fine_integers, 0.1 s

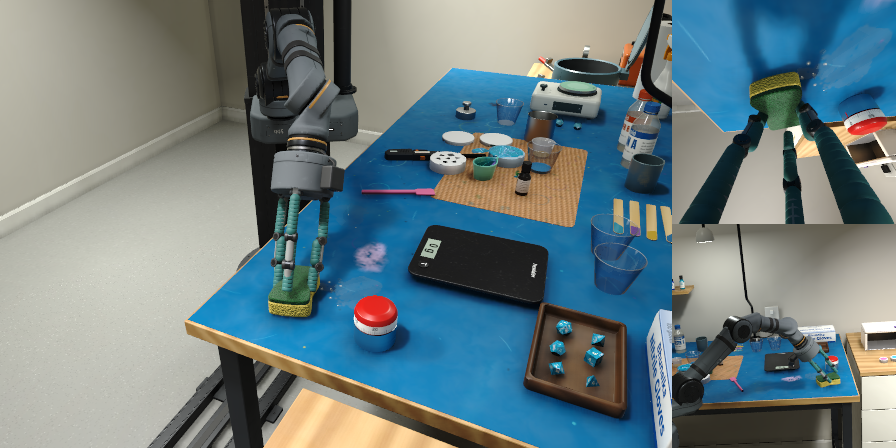R 846 7 40, 57 -15 -81, -16 94 -29, 48. Base. Camera 1493 24 543, -85 7 -53, 8 100 0
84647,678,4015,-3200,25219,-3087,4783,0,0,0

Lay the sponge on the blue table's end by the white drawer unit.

84380,2305,6115,-3217,25305,-3070,4664,4,-2,1
